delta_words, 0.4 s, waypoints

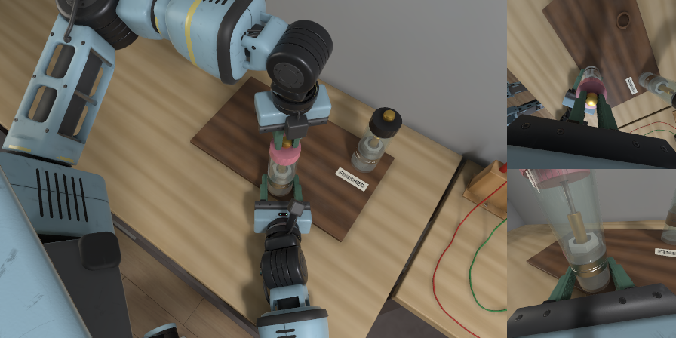R 62 737 353, 1 27 96, 100 0 -1, 57. L 62 575 355, 0 100 0, 99 0 17, 20. Base. Camera 774, 0 89 46, 100 -1 0

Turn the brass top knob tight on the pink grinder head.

R up 1 ccw 1 close 11 L down 1 cw 55 close 20 B499500500
